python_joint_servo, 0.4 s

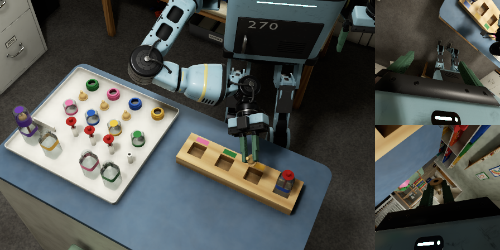R joints 91 29 -106 121 -5 -85 -45, 512 -60 966, 92 13 -36, 8 85 52, 22. L joints 132 53 -72 134 127 -105 89, 273 207 1197, 0 0 -100, 0 -100 0, 110. Torso joints 470. Base. Camera 1186 -163 2019, -59 -7 -81, -12 99 0
right.servo_j([1.597, 0.502, -1.844, 2.117, -0.084, -1.484, -0.791])
right.gripper.move(0.022)
left.servo_j([2.296, 0.917, -1.249, 2.336, 2.217, -1.829, 1.548])
left.gripper.move(0.110)
torso.move(0.470)
base.move(0.000, 0.000, 0.000)

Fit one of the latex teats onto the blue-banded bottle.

right.servo_j([1.632, 0.366, -1.953, 2.005, -0.260, -1.451, -0.894])
right.gripper.move(0.020)
left.servo_j([2.300, 0.917, -1.246, 2.335, 2.220, -1.831, 1.549])
torso.move(0.469)
